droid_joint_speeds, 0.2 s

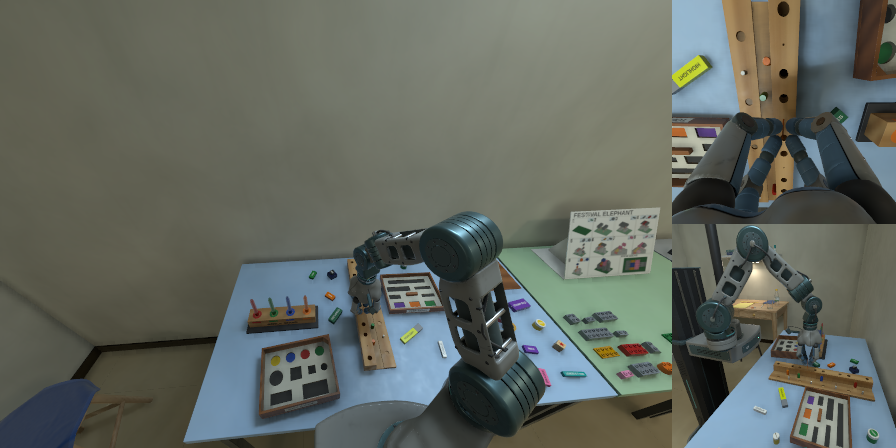R joints 57 -85 27 114 0 39 -17, 467 27 850, 0 0 -100, 71 71 0, 13, tips 0 -16 158, 17 0 158, 0 16 158, -17 0 158. Torso joints 584. Base. Camera 26 156 1569, 79 -6 -61, -8 -100 0

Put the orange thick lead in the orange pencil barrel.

[0.00, 0.00, 0.00, 0.00, 0.00, 0.00, 0.00, 0.98, 0.000, 0.016, 0.000, -0.017, 0.000, 0.000, 0.000, -0.019, 0.000, 0.015, 0.000, 0.000, 0.000, 0.000, 0.000, 0.00]
